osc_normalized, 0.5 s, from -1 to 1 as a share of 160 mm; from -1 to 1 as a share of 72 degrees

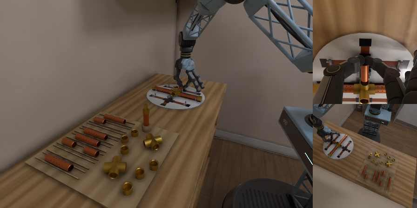R 628 -396 30, 0 0 -100, -96 29 0, 0, tips 0 -12 176, 30 117 164, 0 7 178, -30 115 164. Base. Camera 498 631 437, 25 -85 -47, -96 -29 1

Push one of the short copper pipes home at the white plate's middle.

[0.016, 0.068, 0.004, 0.002, 0.006, 0.007, 0.99, 0.000, 0.000, 0.000, 0.000, 0.000, 0.000, 0.000, 0.011, 0.003, 0.000, -0.006, 0.007, 0.000, 0.000, 0.000]
